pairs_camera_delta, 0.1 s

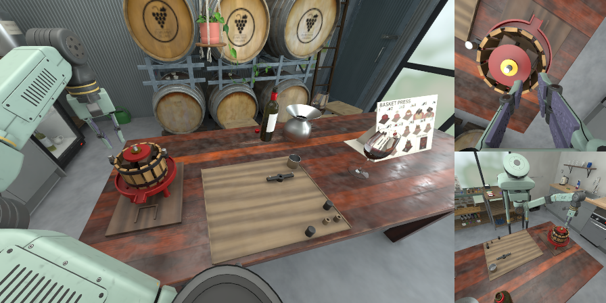R -368 -40 491, 0 77 64, -76 42 -49, 25. Base. Head 0 40. Camera 553, 0 -77 -64

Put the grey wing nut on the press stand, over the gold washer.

position x=+63 y=-11 z=-3 rotation rx=+0.1 ry=-4.7 rz=-4.2 | base forward=+0 left=+0 turn_left=+0.0
